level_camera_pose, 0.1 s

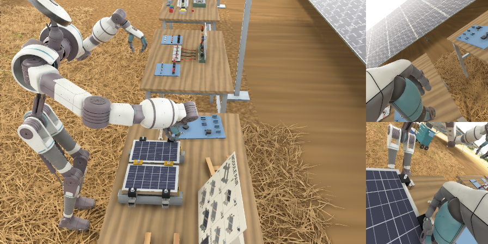R -39 1117 1477, 0 100 0, -61 0 79, 2, tips 24 40 133, 27 70 135, 9 55 93. L -297 943 2273, 0 100 0, -100 0 3, 40, tips 21 -28 153, 33 -89 155, 9 -88 155. Base. Camera 1232, 1 56 83, 100 -2 0
R490779619500600500439500579002t500500500i500500500m500500500 L426736818500600500400500503040t500500500i500500500m500500500 B500500500

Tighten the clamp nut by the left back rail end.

R491779619500600500483500598000t500505498i500498499m500500496 L426736818500600501400500503040
